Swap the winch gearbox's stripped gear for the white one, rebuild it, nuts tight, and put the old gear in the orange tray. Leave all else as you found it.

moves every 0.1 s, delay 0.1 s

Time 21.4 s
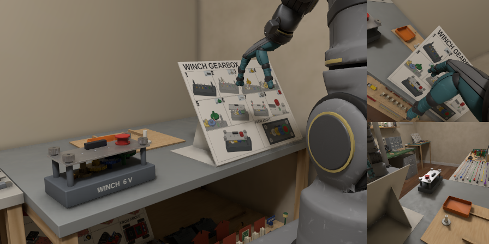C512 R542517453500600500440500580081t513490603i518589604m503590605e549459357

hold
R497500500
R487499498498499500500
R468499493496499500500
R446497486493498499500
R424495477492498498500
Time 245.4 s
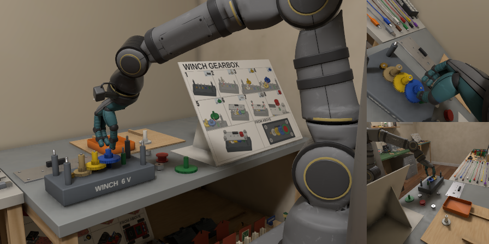C512 R457549428501600500434500575019t512524604i520556605m505555605e546480382

Rt501500500i500499500m500500501
Rt500503500i500498500m500498500
Rt500499500
Rt500502500
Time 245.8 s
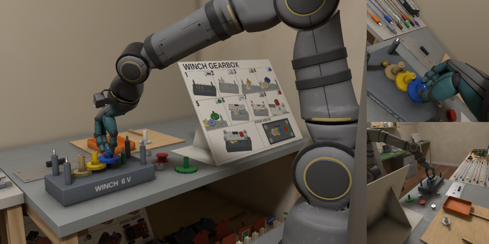C512 R457551428500600500434500575014t513527604i520554605m505554605e546480383

Rt500501500i500498500m500498500
Rt500503500i500496500m500496500
Rt500503500i500495500m500496500
Rt500499500i500497500m500498500
Rt500503499i500500499
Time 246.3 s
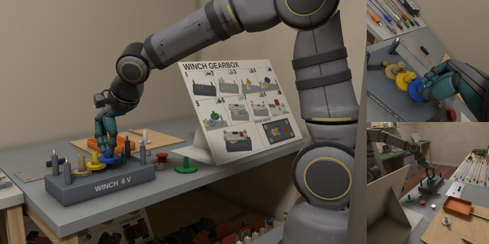C512 R457551428500600500434500575009t513528604i520550605m505550605e546480383

Rt500506498i500499499m500499499
hold
Rt500506499i500498500m500498499
hold
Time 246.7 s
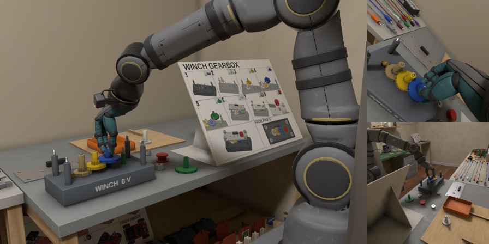C512 R457551428501600500434500575008t513529604i520550605m505549605e546480383

Rt501505499
Rt501506498i499497499
Rm500498499
R500497501
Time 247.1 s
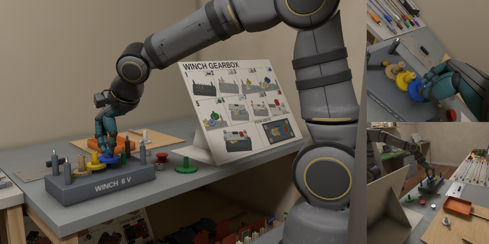C512 R457551428500600500434500575007t513529604i520549605m505549604e546480382

R500491501
R500481501
R500470501
R498462501500495501500
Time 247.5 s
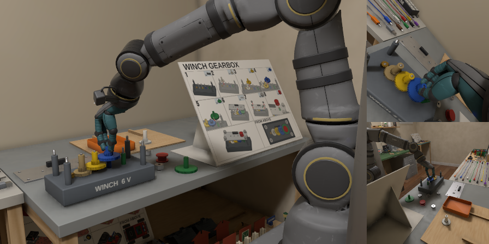C512 R457547428500600500434500575007t513530604i520549605m505549604e547479382

R494458502500488500500
R488462505500482500500
R480473507500478500500
R475488510500476500500
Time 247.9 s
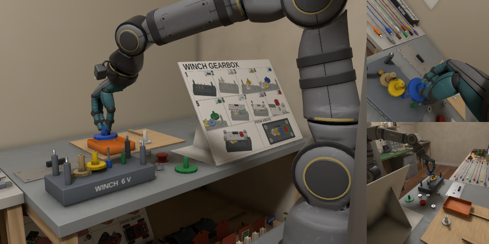C512 R455535428500600500425500566006t513530604i520549605m505549604e547480382

R472503510500474500500
R472513510500474501500
R474521510500474501500
R476524509500474501500
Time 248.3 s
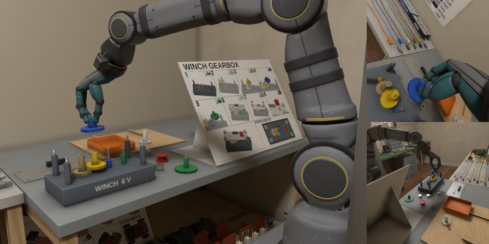C512 R446535431501600500410500543006t513530604i520549605m505549604e540482388

R478527508500474501500e476513523
R480528508500474501500
R481530507500474500500
R483531507500474500500
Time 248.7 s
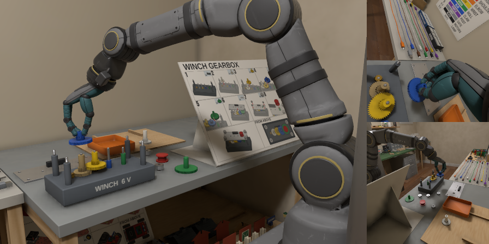C512 R439544434500600500401500515006t513530604i520549605m505549604e532486396

R485532506500474500500
R487533505499475501500
R488535504499476501500
R491534504500480501500
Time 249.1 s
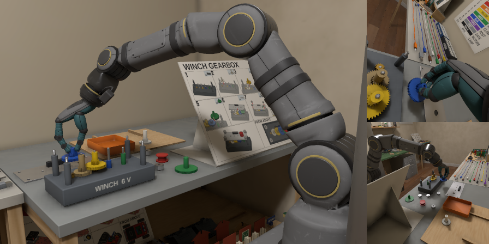C512 R434553435501600500400501490006t513530604i520549605m505549604e527492403

R494530503500486501500
R497522502500492501500t501503500i500498500m500499500
R499513501t501500500i500499500m500499500
Rt500499500i500501500m500501500
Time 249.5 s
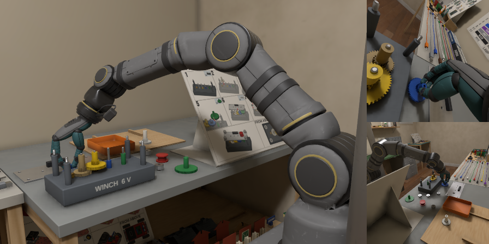C512 R432564436500600500404500472007t513530604i520550605m506549605e523499410

Rt500498500i500502500m500502500
Rt500498500i500503500m500503500
Rt500497500i500503500m500503500
Rt500496500i500505500m500505500
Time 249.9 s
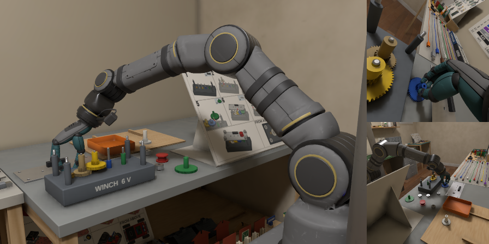C512 R432565436500600500404500471011t513528604i520551605m506551605e523499410

Rt500496500
Rt500497500m500504501
Rt500498500
hold
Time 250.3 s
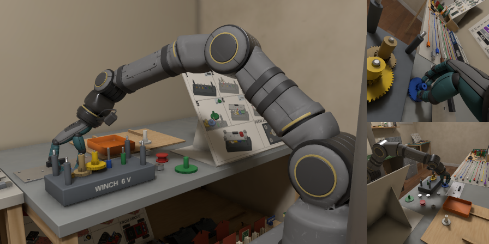C512 R432565436500600500404500471021t513523604i520556605m506556605e523499410

hold
R500494500500501500500
R501487500500505500500
R503474499500517500500
R506465497500530500500
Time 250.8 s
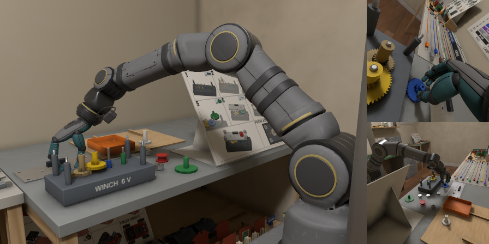C512 R432562436500600500403500476021t513523604i520556605m506557605e524497408

R512458492500541500500
R518458488500548500500
R525464482500551500500
R531472478500552500500
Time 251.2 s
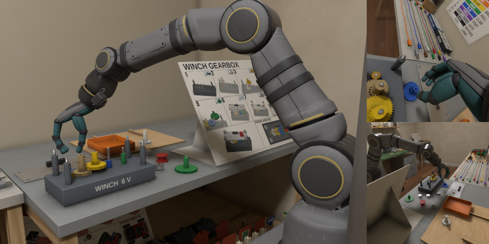C512 R436551433501600500401501517021t513523604i520556605m506557605e528489398

R536483475500550500500
R537492475500546500500
R531499480501535501500
R523502486501522500500
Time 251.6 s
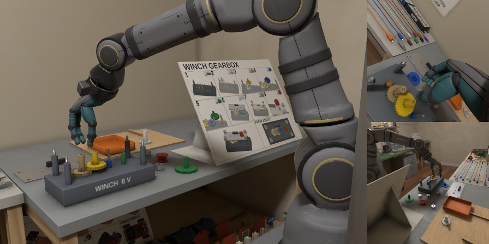C512 R448545424500600499427500568021t513523604i520556605m506557605e540481382

R514502492
hold
hold
hold
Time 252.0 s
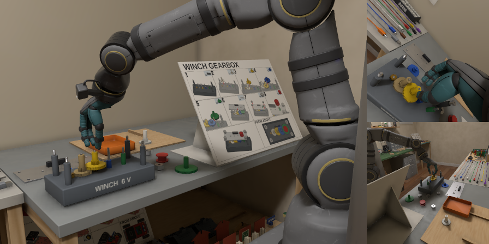C512 R451546422500600500434500575021t513523604i520556605m506557605e543480381

R500500501500500500500
hold
R500500501
hold
R500502500
R500505500
R500509501
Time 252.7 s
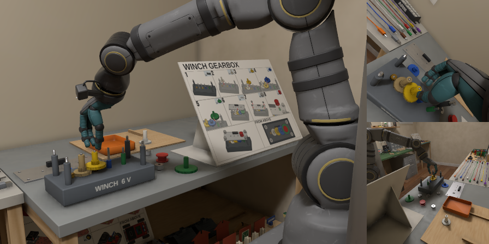C512 R451546422500600500434500575021t513523604i520556605m506557605e543480381

R501513501
R501514501t500501500i500499500m500499500
R500513501t500505499i500497499m500497499
R500510501t500502500i500497500m500498500
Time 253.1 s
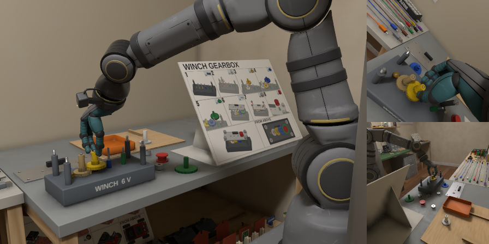C512 R451550422500600500434500575020t513523604i520556605m506556605e542480381

Rt500502500i500499500m500499500
Rt501505499i499498499m500498499
Rt500499500i499500500m500499500
Rt500502500i500498500m500498500
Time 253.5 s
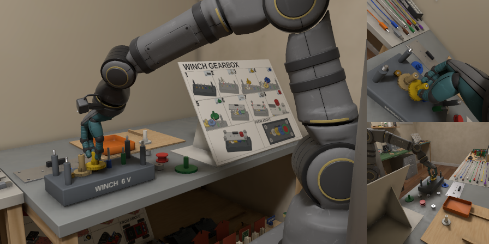C512 R451552422500600500434500575013t513527604i520553605m505554605e541481381

Rt500503499i500498500m500498499
Rt500504499i500497499
Rt500504499m500498499
Ri500498500
hold
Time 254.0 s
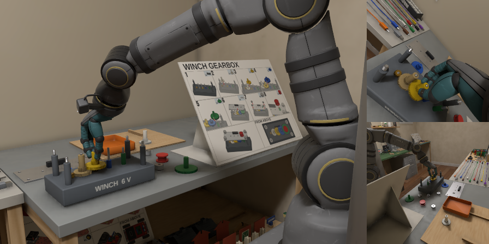C512 R451552422500600500434500575010t513529603i519550604m505551604e541481381

hold
Rm500499500
Rt500504499
hold
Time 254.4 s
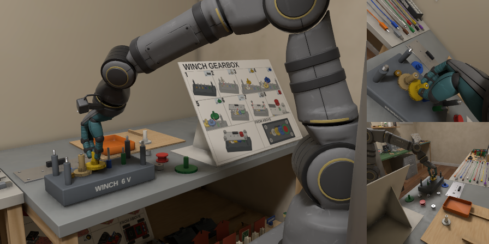C512 R451552422500600500434500575009t513529603i520550605m505550604e541481381

hold
R500495501t501504499m500499500
R500488501i500498499
R500477501
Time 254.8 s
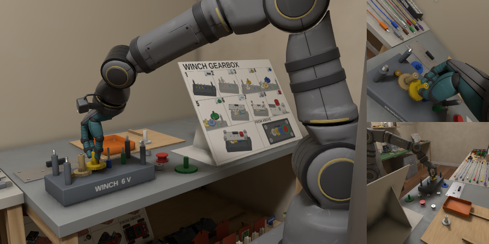C512 R451551422500600500434500575008t513529604i520550605m505550604e542480381

R501468501
R502458501500502500500i500499500
R505452502500504500500
R513451505500509500500
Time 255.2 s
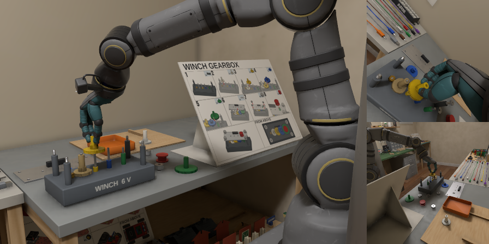C512 R451539422500600500435500576008t513530603i520550605m505550604e545480381

R523456509500514500500
R536468513500519500500
R545481517500522500500i499498499
R551497519499523499500
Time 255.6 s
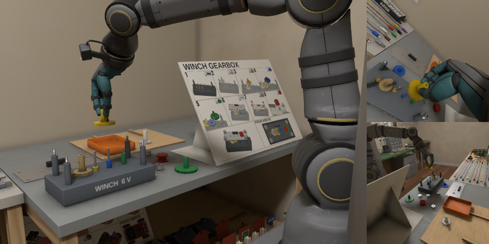C512 R459528425499600500446499584008t513530603i520550605m505550604e549479380

R553510520499524499500m500498500
R551522519500525499500i500498500
R548530518500525500500
R544537516500525500500
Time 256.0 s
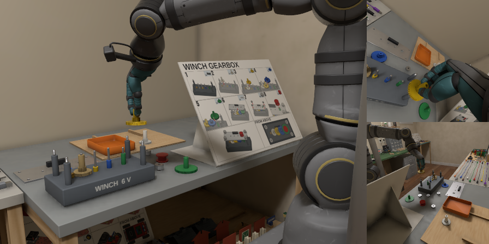C512 R477533432499600500474500597007t513530603i520550605m506549605e559478379

R540543514500525499500i499497499
R534548512500524499500t500504499
R527553510500523499500
R519554507500517500500
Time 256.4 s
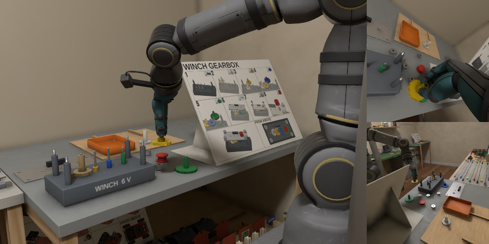C512 R488547436500600500500500600007t513530603i519549605m506549605e560478378

R512552505500512500500
R506542502
R502531501t501503499i500498499
R501518501t500501500i500499500m500499500
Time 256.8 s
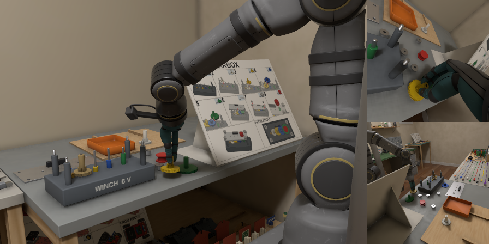C512 R491561437500600500511500599007t513530603i519549605m506549605e555479380

R500509501t500499500i500501500m500501500
Rt500499500i500502500m500502500
Rt500498500i500502500m500503500
Rt500498500i500503500m500503500
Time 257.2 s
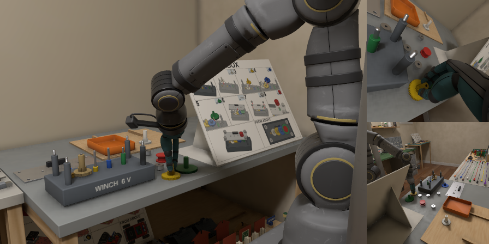C512 R491564437500600500511500599011t512528604i520551605m506552605e552479380

Rt500496500i500504500m500504500
Rt500496500i500504500m500504500
hold
Rt500498501
Rt500498501
